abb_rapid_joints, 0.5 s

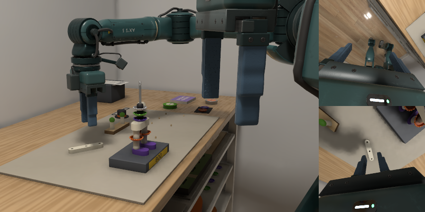R joints 88 47 -90 83 -91 89 11, 531 -280 937, 0 0 -100, -42 91 0, 31. L joints 105 51 -80 123 -70 103 -105, 348 182 1084, 0 0 -100, 0 -100 0, 110. Torso joints 387. Base. Camera 471 535 1165, -13 -96 -24, -99 14 0
T_ROB_R: MoveAbsJ [87.7,46.9,-89.5,83.0,-91.4,88.5,11.3], vmax, fine, tool0;
T_ROB_R: g_MoveTo 31.4;
T_ROB_L: MoveAbsJ [105.0,51.0,-80.1,122.5,-70.1,102.7,-105.4], vmax, fine, tool0;
T_ROB_L: g_MoveTo 110.0;
Set_torso [387.3];
Set_base [0.0,0.0,0.0];

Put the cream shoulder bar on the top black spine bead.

T_ROB_R: MoveAbsJ [83.5,45.5,-89.6,79.1,-93.7,84.4,9.5], vmax, fine, tool0;
T_ROB_L: MoveAbsJ [104.8,51.1,-80.3,122.6,-70.3,102.4,-105.4], vmax, fine, tool0;
Set_torso [389.3];
